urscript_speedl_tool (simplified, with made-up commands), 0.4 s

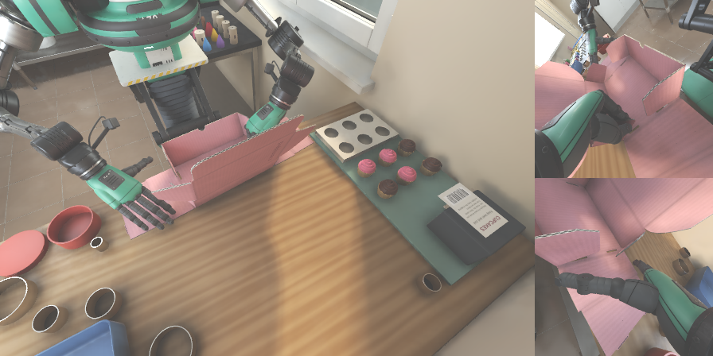R -328 541 312, -6 100 3, 90 6 -44, 96, tips 114 9 68, 27 143 97, 5 153 102, -17 145 97, -38 123 85. L -19 501 474, 6 99 -8, 87 -1 49, 0, tips 16 -39 124, 21 -51 126, 4 -50 122, -12 -48 120, -27 -48 109. Base. Camera 1397, 0 81 59, 100 0 0

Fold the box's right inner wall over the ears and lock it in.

right: speedl(in_tool([0.001, 0.000, 0.018, 0.00, 0.00, 0.00]), a=5)
right: rq_move(1)
right: set_thumb([0.000, -0.003, -0.002])
right: set_index([0.000, 0.000, 0.000])
right: set_middle([0.000, 0.000, 0.000])
right: set_ring([0.000, 0.000, 0.000])
right: set_little([0.000, 0.000, 0.000])
left: speedl(in_tool([-0.001, 0.000, -0.001, 0.00, 0.00, 0.00]), a=5)
left: rq_move(255)
left: set_thumb([0.000, 0.000, 0.000])
left: set_index([0.000, 0.000, 0.000])
left: set_middle([0.000, 0.000, 0.000])
left: set_ring([0.000, 0.000, 0.000])
left: set_little([0.000, 0.000, 0.000])
set_base([0.000, 0.000, 0.000])
